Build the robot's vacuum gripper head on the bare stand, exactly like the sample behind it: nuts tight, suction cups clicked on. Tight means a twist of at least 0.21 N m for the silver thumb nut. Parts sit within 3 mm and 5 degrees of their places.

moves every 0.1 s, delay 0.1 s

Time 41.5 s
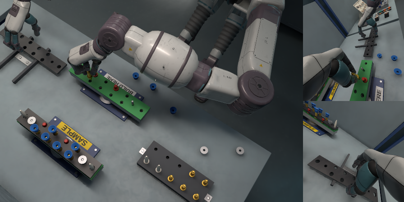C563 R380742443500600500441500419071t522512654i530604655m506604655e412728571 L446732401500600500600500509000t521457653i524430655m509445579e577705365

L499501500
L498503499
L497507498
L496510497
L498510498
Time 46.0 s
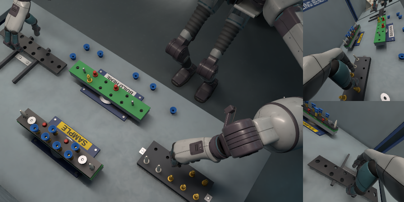C563 R380742443500600500441500419071t522512654i530604655m506604655e412728571 L531736321499600500600501509012t521465653i523419655m509445592e654712368

L513505488
L507503494
hold
hold
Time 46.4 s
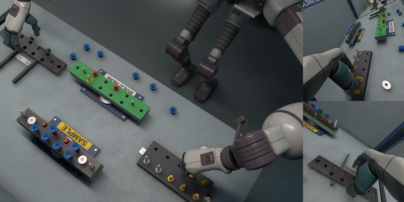C563 R380742443500600500441500419071t522512654i530604655m506604655e412728571 L537738316500600500600500509012t521465653i523419655m509445592e656712369

hold
hold
hold
L500505500
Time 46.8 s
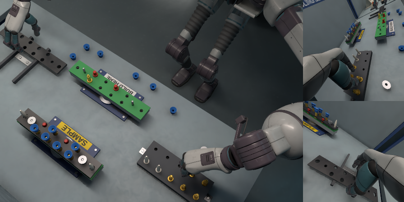C563 R380742443500600500441500419071t522512654i530604655m506604655e412728571 L537738316500600500600500509012t521465653i523419655m509445592e656712369

L499511500
L499519500
L500524500t500498500i500502500
L500522500t500495500i501506500
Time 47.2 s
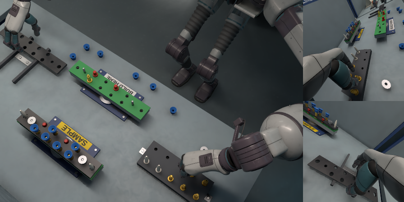C563 R380742443500600500441500419071t522512654i530604655m506604655e412728571 L536743316500600500600500509012t521465653i523419655m509445592e656714369

L500514499
L500507500t500495500i501506500
Lt500496500i501506500e503497501
L500500500t500496500i501505500
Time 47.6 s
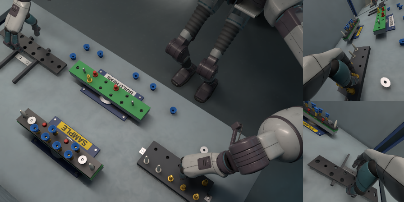C563 R380742443500600500441500419071t522512654i530604655m506604655e412728571 L536749316500600500600500509004t521460653i524426655m509445592e657716370

Lt500496500i501506500
Lt500498499i500503499
Lt501492498i501508497m500500498
L500499500t501486495i502513494m500501496
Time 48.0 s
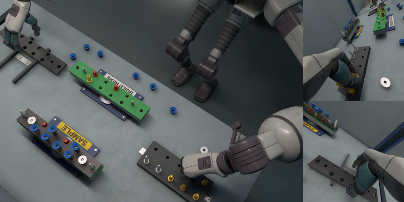C563 R380742443500600500441500419071t522512654i530604655m506604655e412728571 L536748316500600500600500509001t521458653i524429655m509445592e658715370

L500493500t501485495i502515495
L498485502t502484495m500500496
L490476510t503485496m500500496
L481472518t503486496m500500496
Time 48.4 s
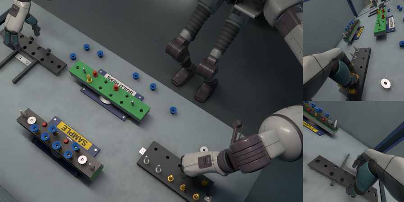C563 R380742443500600500441500419071t522512654i530604655m506604655e412728571 L536745316500600500600500509000t520456653i524430655m509446588e657714370

L471477528m500500496
L464485534t503491497i502510496m500500496e482494493
L460489538t503494499i501506498m500500496e478495492
L459490539t503493498i501508497m500500496e476497492
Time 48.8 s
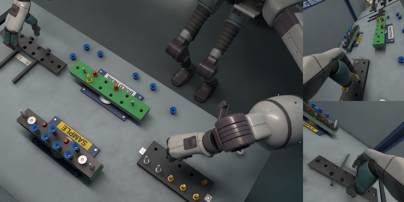C563 R380742443500600500441500419071t522512654i530604655m506604655e412728571 L523736328500600500600500509000t520457653i524430655m509446582e651712367

L459490540500500501500t502491497i501509497m500499497e474497492
L459490540t503488496i502511496e471495492
L459489539t502487496i502512496m500499499e468495492
L459490540t503486496i503514495e467495493
